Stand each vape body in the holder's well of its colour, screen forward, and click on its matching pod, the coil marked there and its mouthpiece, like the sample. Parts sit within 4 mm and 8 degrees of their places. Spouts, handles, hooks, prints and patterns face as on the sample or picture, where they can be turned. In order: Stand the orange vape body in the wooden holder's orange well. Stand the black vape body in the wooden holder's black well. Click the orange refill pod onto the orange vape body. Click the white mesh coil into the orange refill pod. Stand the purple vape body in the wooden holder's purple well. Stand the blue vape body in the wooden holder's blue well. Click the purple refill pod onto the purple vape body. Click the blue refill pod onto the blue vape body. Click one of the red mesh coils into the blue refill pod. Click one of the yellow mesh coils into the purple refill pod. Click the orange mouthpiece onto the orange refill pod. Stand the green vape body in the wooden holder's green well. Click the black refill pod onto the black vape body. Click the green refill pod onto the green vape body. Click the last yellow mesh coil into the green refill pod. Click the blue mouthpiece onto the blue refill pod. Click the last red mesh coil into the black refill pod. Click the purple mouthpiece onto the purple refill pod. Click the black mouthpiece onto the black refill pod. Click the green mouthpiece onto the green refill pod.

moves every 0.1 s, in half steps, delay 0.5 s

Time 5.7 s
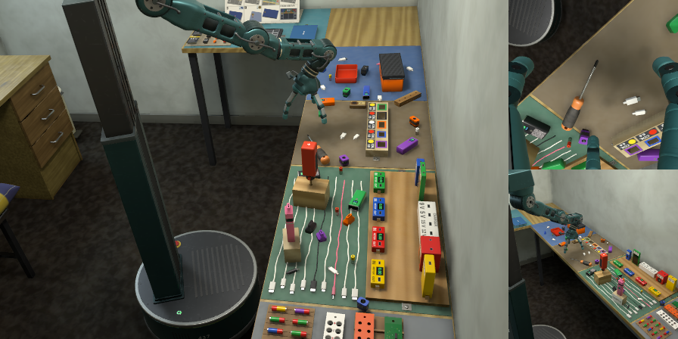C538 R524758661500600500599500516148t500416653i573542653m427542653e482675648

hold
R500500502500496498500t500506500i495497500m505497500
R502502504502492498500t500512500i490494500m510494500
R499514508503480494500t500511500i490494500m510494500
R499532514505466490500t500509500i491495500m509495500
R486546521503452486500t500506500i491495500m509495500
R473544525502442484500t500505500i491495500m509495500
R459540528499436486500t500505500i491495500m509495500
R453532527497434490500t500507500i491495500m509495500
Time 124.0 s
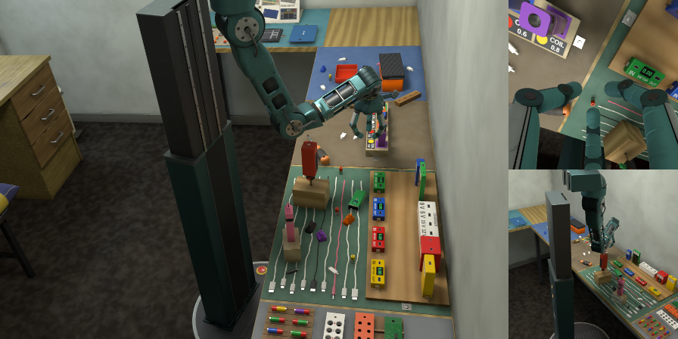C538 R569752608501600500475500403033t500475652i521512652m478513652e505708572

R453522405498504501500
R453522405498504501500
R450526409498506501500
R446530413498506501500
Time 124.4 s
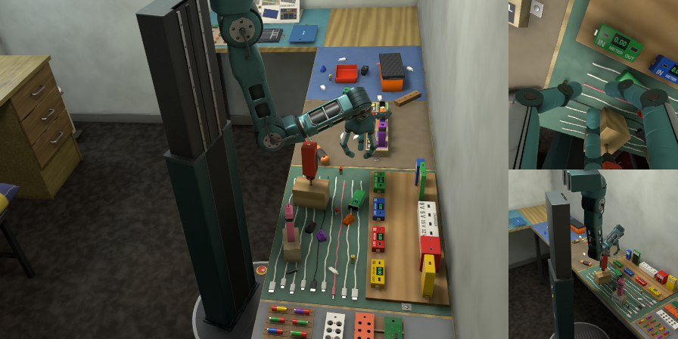C538 R559756588501600500472501404033t500475652i521512652m478513652e491712564

R448532428498506501500
R455532445498506501500
R468528468
R483522482498502501500
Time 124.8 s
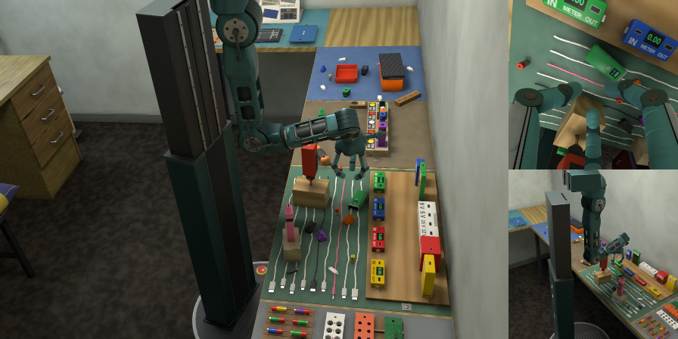C538 R549760568500600500469500405033t500475652i521512652m478513652e480713562

R494512494
R499504498
hold
hold
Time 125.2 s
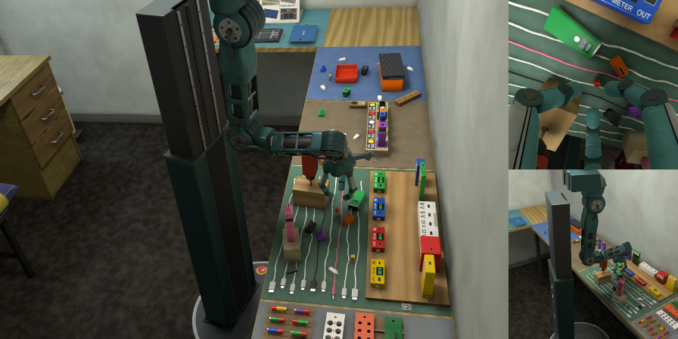C538 R538767554500600501464501407033t500475652i521512652m478513652e473712565

R500512500t500502500i498499500m502499500
R498526501t500504500i496497500m504498500
R498532501t500504500
R500534500t500504500i496497500m504498500
R502532499t500504500i496498500m504498500
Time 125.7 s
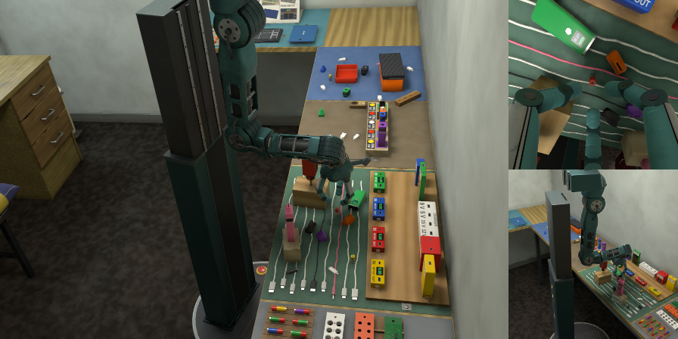C538 R537769553500600500464500407033t500475652i521512652m478513652e472712566

R500530500m504498500
R500522500t500503499i495497498m504498498
R498516501t500501500i499500500m501499500
Rt500503499i496497498m504498499
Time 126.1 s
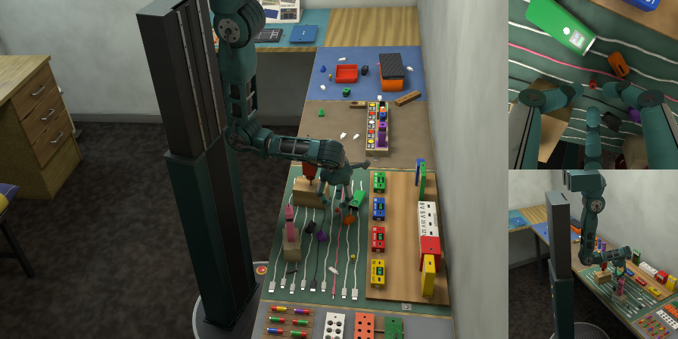C538 R537774553500600500464500407026t500479652i518510653m481511652e472712566

Rt500507497i491495495m508495496
Rt500500501i499500500m500500501
Rt500497502i504503502m497502502
Ri506503503m496503503
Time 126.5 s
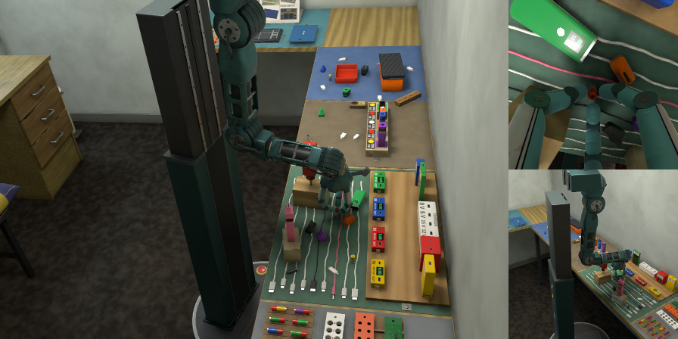C538 R537779553500600500464500407018t500483652i514508652m485509652e472712566

Rt500503500i503502501m502499501
Rt500505500m504498500
Rt500505500m505497500
Rt500505500m505497500
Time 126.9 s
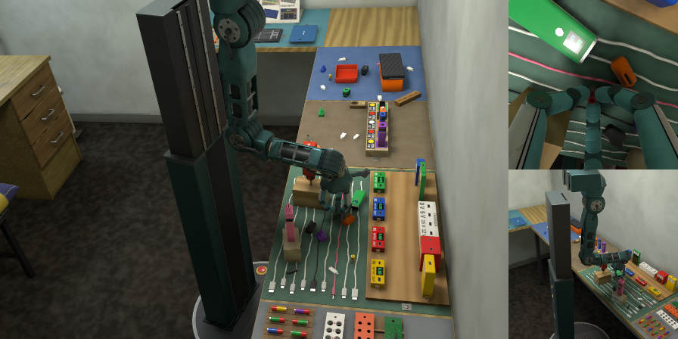C538 R537780553500600500464500407009t500486651i510506650m489506650e472712566

Rt500505500m505497500
Rt500504498i495497498m506497497
Rt500506496i491495496m510494493
Rt500507495i490494495m510494492
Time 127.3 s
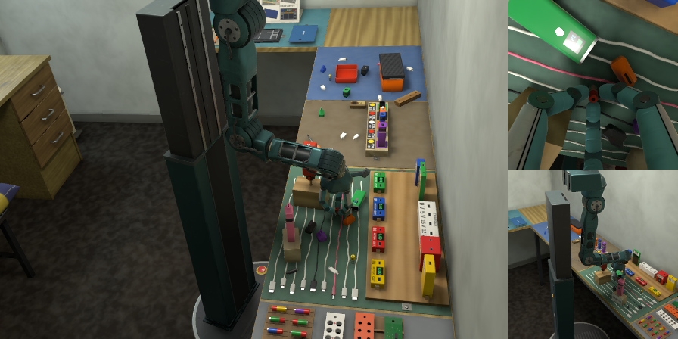C538 R537780553500600500464500407013t500486652i515508652m488507653e472712566

Rt500508495i489494494m512493492
Rt500510495i487493493m513492491
hold
Rt500509495
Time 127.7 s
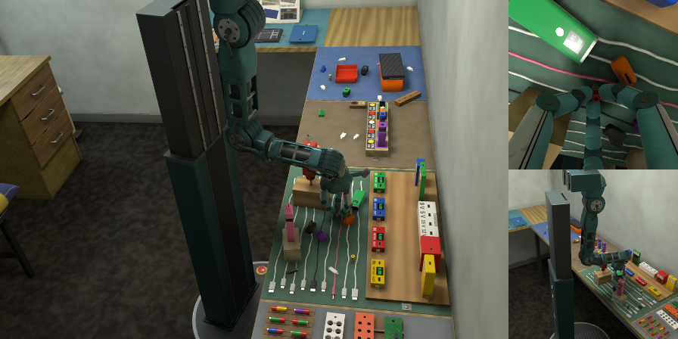C538 R537780553500600500464500407008t500490653i514508652m491505653e472712566

hold
hold
R502490499
R503478501
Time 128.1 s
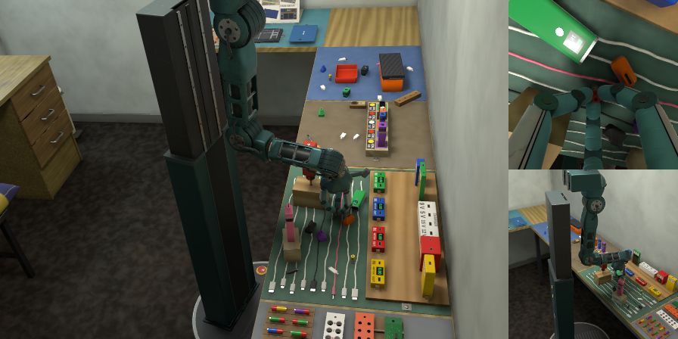C538 R537780553500600500464500407006t500491652i513507652m492505652e472712566

R511460503
R522446506502498499500
R543442519
R556446537501500502500
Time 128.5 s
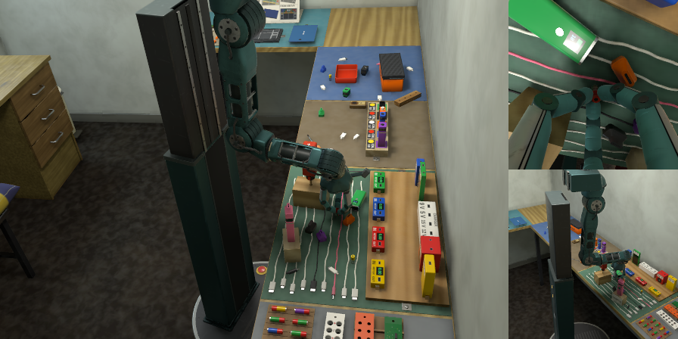C538 R537780553500600500464500407006t500491651i513507652m492505652e472712566

R559454563501502502500
R554462582500504500500
R546468593502506499500t500510495i486492492m513492491
R543470595502506499500t500511494i484491491m515490490
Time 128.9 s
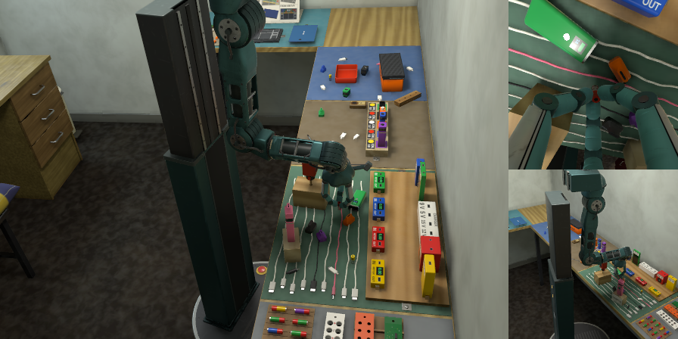C538 R539773553500600500465500406006t500491651i513507652m492505652e473712565

R545470596502506499500t500513493i483490489m517489488
R547472595502506499500t500513492i482489488m518489487
R547472595502506499500m518489487
R547472595500506500500
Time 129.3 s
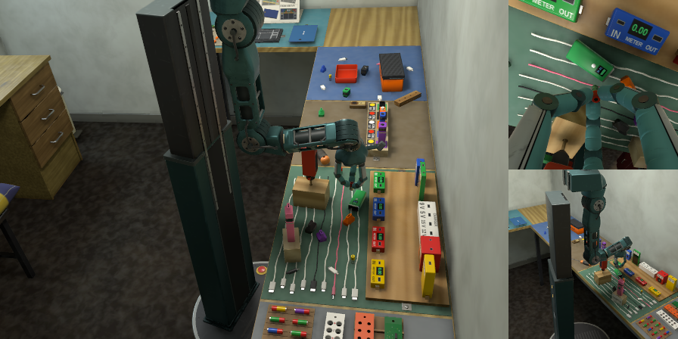C538 R550763565499600500464500407006t500491651i513507652m492505652e480713562

R546472593500506500500
R544474594502506499500
R544474597502506499500
R545474596501506497500
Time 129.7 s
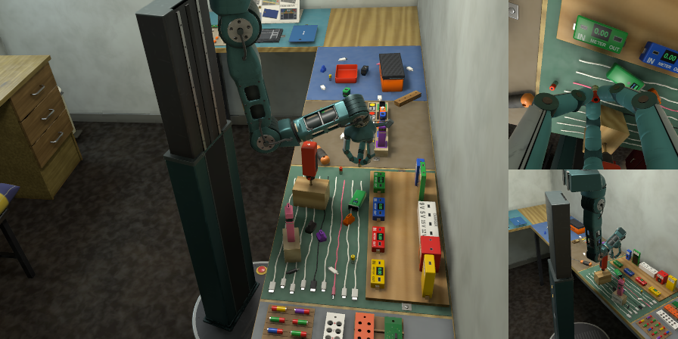C538 R560756585500600500460500408005t500491651i513507651m492505652e489712563

R545474596501506497500
R545476596500506500500
R545476596500506500500t500513493m517489488
R544478594502504499500m517488488
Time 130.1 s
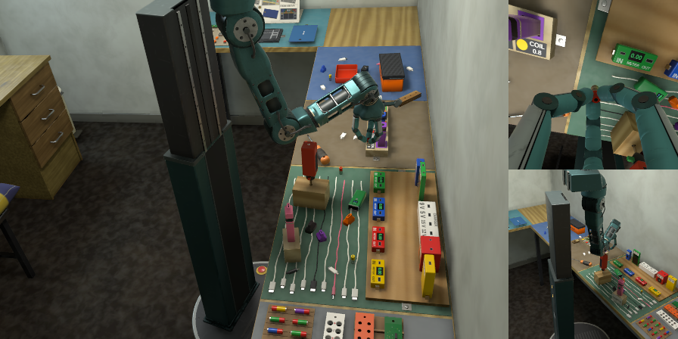C538 R571750608499600500455500411005t500491651i513507651m492505652e504708572

R538484584502504499500m517488488
R533490571502504499500m517488488
R522498547m517488488
R512504525501502497500m517488488
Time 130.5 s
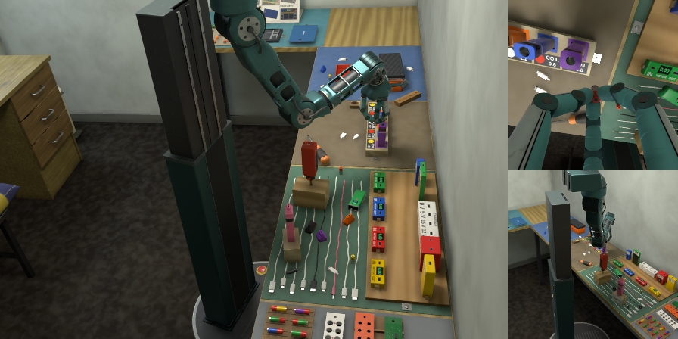C538 R579746626500600500452500412005t500491651i513507651m492505652e514703581

R505506509t500511494i485491491m514490490
Rt500508496i488493493m511491492
Rm511491492
Rm511491492
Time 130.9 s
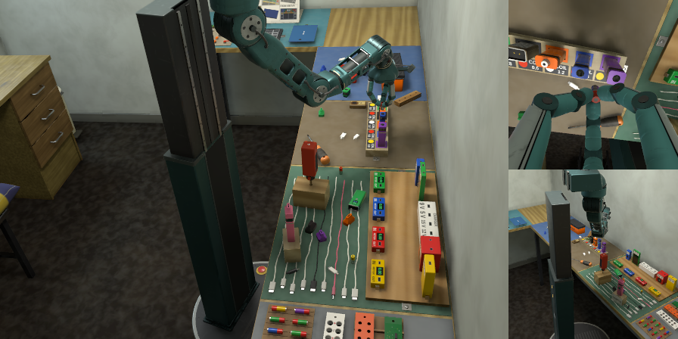C538 R588742645499600500449500414005t500491651i513507651m492505652e525692594

R500502500m511491493
R498510504497500499500m511491493
R497518506495498498500m511491493
R498526505m512491492
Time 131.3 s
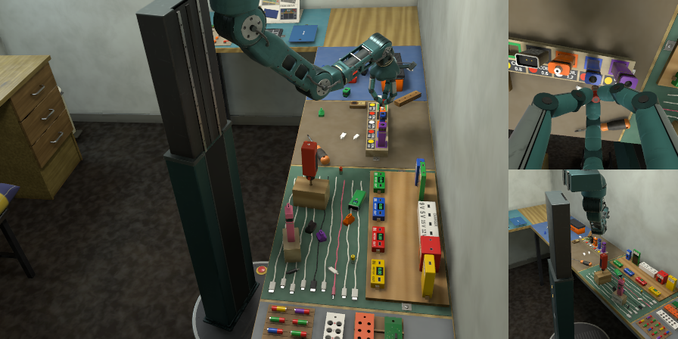C538 R589743647500600500448500414006t500491651i513507651m492505652e526691595

R499532503m512491492
R500530500m512491492
R500524500m511491492
R500522500m511491492
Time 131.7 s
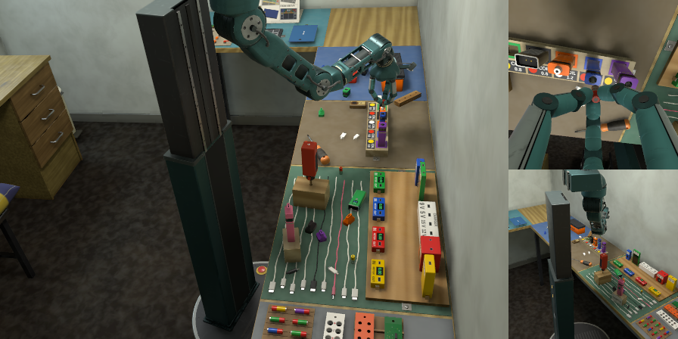C538 R589745647501600499448499414006t500491651i513507651m492505652e525691595

R499522498i487492493m511491492
R499516498m511491492
R500508500m511491492
Rm511491492
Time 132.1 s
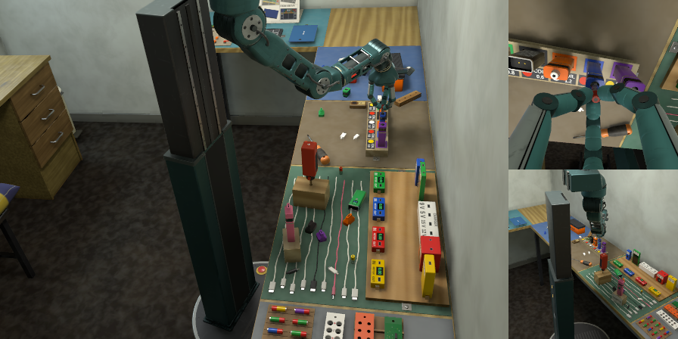C538 R589750648501600498449498414006t500491651i513507651m492505652e526691596

Rm511491492
Rm511490492
Rm511490492
Rt500506497i490494495m508493495
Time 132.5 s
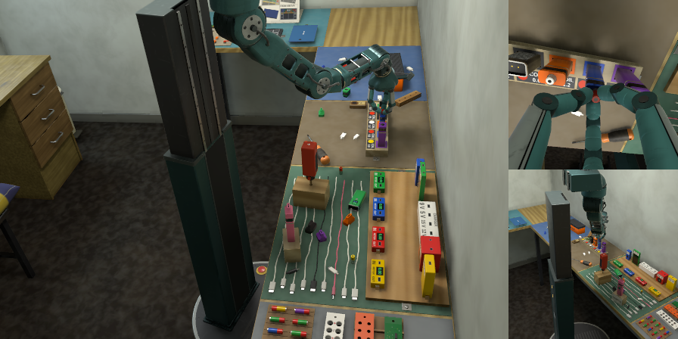C538 R589754648501600498449499414006t500491651i513507651m492505652e526691596

Rt500502499i497498498m503497498
R500498500t500499500i501500500m499500500
Rt500499500m499501500
R500498500t500498500i501501500m499501500
R500496500t500498500i502501500m498501500
R501494497t500494500i505503500m494503500
R500488496t500494500
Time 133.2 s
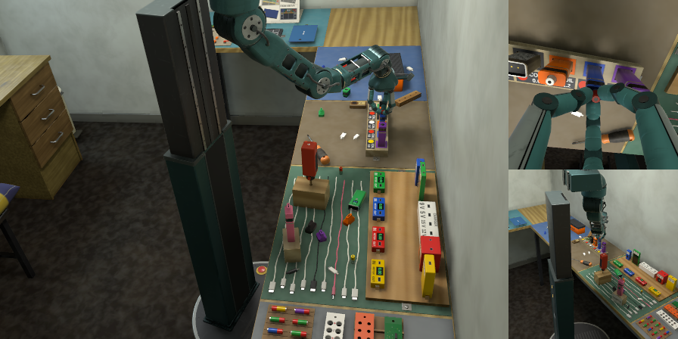C538 R589754648501600498449499414007t500490652i513508652m492505652e526691596

R502484495t500495500i502501500m495503500
R502488496i499500500
Ri498499500
R500498500t500499500
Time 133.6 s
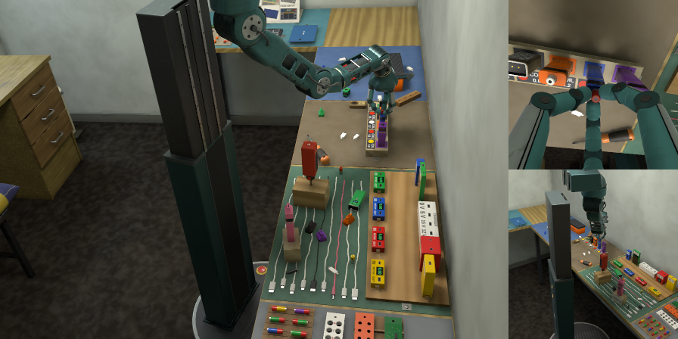C538 R589754648501600498449499414011t500488652i515509652m490506652e526691596

hold
hold
Rt500502501i499499501m502499501
R500500500500502500500t500504501i497498501m504498501
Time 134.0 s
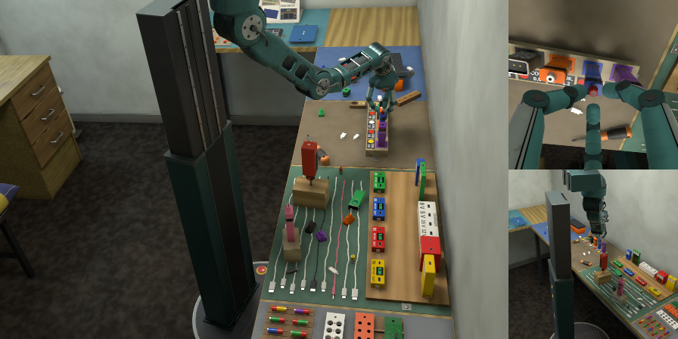C538 R589752647501600498449499414022t500482652i518511652m484509652e525691595

Rt500504500i496498500m504498500
R500502500t500506500i495497500m506497500
Rt500505500i495497500m506497500
Rt500505500i496497500m505497500
Rt500505500i495497500m506497499
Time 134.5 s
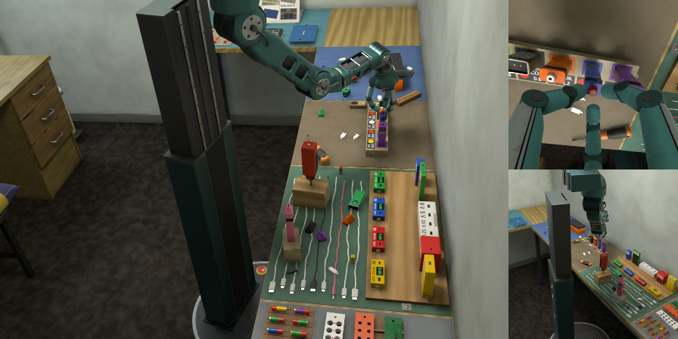C538 R589751647501600498449499414021t500482652i517510652m484509653e525691595

R500500500t500505500i495497500m505497499
R499506498t500505500i495497500
R497510499t500503498i497498498m504498498
R496514498498500501500t500508496i491495494m510494494
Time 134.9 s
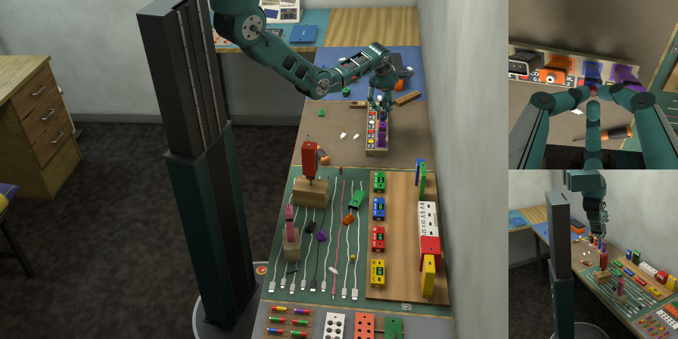C538 R589752647501600498448499414009t500488653i512507653m489506653e525691595

R496518498
R496522498
R495528496
R494532494498500504500
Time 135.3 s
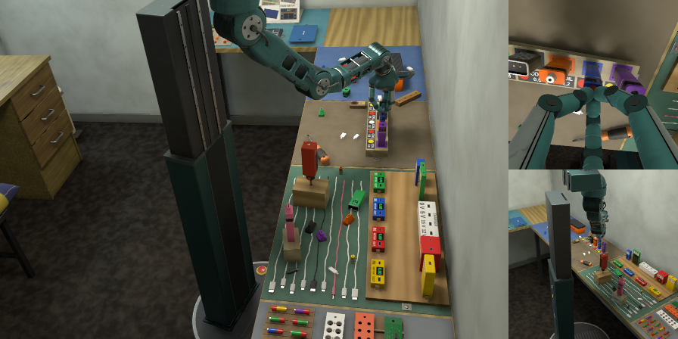C538 R589752647501600498448499414000t500492654i508505654m493504654e525691595

R494536494
R494536494
hold
hold
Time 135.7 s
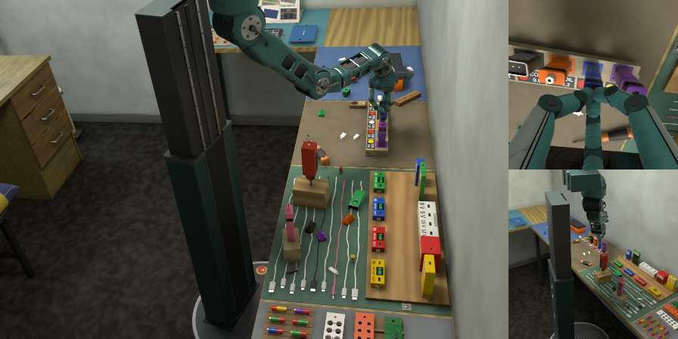C538 R589753647502600498448499415000t500493653i507504653m494504653e525691595

R495518496498500501500t500504498i494496497m507496497
R497500499500500500500t500494499i503502499m497502499
R499488498t500485500i513507500m486508500
R499478494t500485499i516509500m483510500
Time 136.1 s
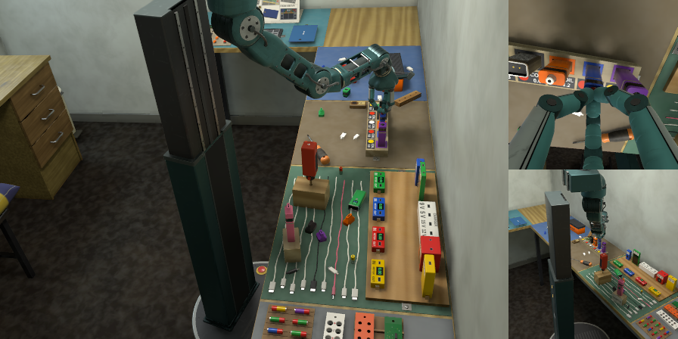C538 R589753647502600498448500415000t500493653i507504652m494504653e526691596

R491466473500502500500t500485501
R484462447502502499500t500492500
R478468421502502499500
R472480403502504499500
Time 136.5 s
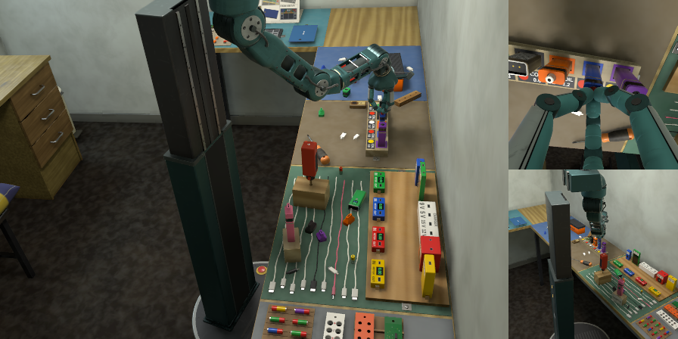C538 R589752647502600498448500415003t500490652i509505652m492504652e525692595

R469494396501504502500
R466504395499504503500
R467510397
R467514397498504501500
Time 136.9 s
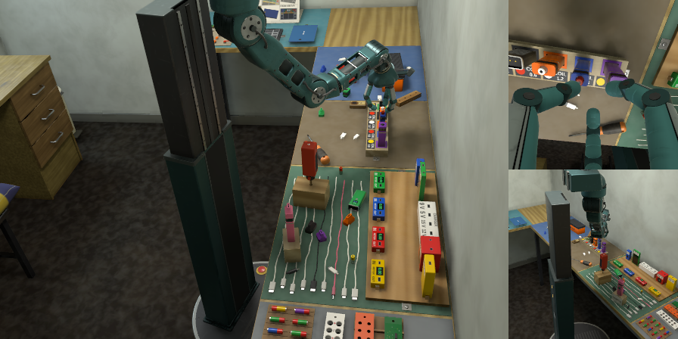C538 R587746640503600499447501415037t500473652i523513652m477513653e522696591

R467516397
R467518397499504503500
R466518395
R467518397500504500500
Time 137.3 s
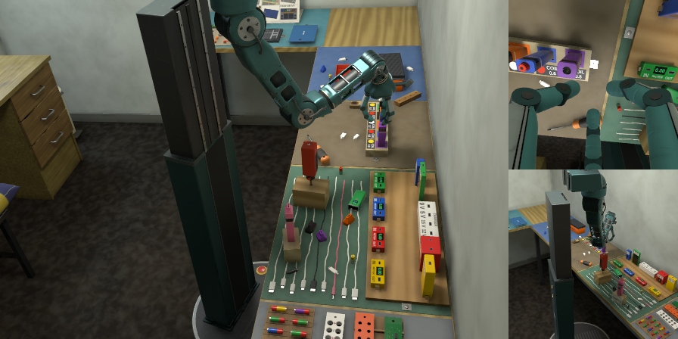C538 R580745619503600500445502417038t500473652i524514652m476514653e512704579

R467520397500504500500
R465520398498504501500
R465518398
R467518397498504501500
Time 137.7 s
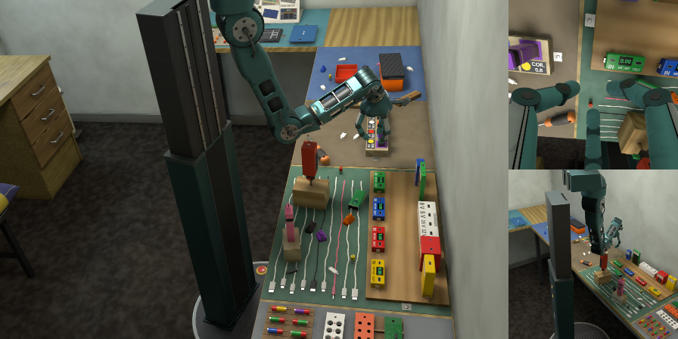C538 R572748594502600500443501418038t500473652i524514652m476514653e499710567

R468520399499504503500
R468520399
R467520397498502501500
R467520397498504501500
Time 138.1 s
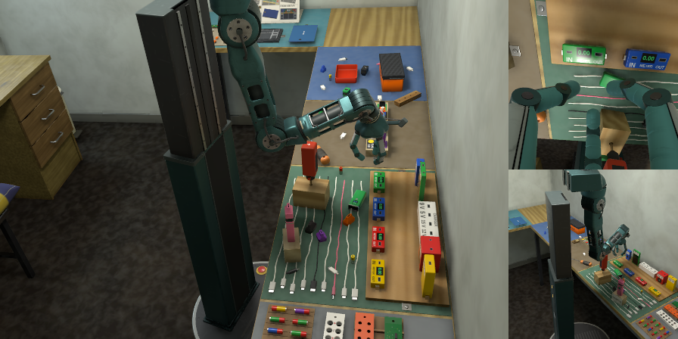C538 R566752575502600500441501420038t500473652i524514652m476514653e492712563

R468522399498504501500
R468522399498504501500
R467522397499504503500
R467522397499504503500
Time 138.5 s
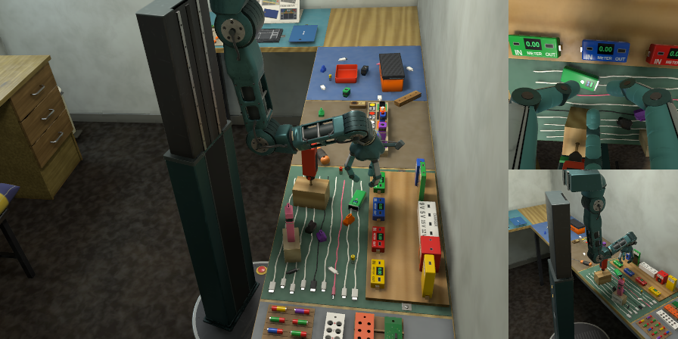C538 R559756554501600501439501421038t500473652i524514652m476514653e487712560

R469522396
R469522400498502501500
R471522413498504501500
R476522429
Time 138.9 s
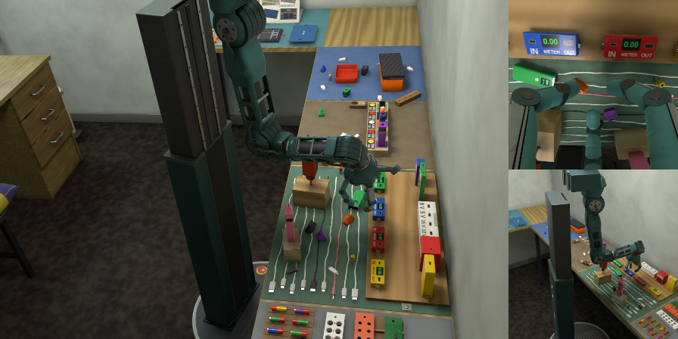C538 R552760532501600501437501423038t500473652i524514652m476514653e487712557

R484520452
R491516473
R497510490
hold
